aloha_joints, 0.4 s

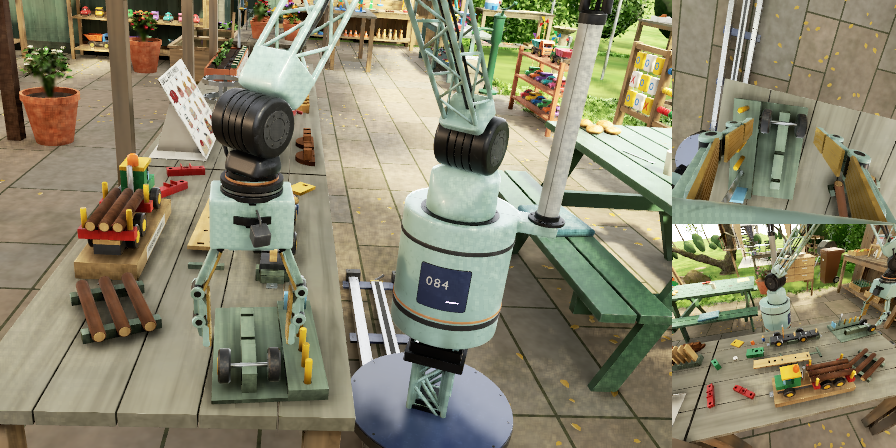R joints 18 36 104 0 40 -45, 748 -236 110, -1 0 -100, 46 -89 0, 118. Torso joints 34. Base. Camera 1509 122 667, -88 -26 -40, -32 95 7
[0.316, 0.633, 1.808, -0.004, 0.706, -0.789, 0.67, 0.034, 0.000, 0.000, 0.000]

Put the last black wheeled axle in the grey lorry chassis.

[0.317, 0.640, 1.815, 0.000, 0.689, -0.793, 0.67, 0.034, 0.000, 0.000, 0.000]
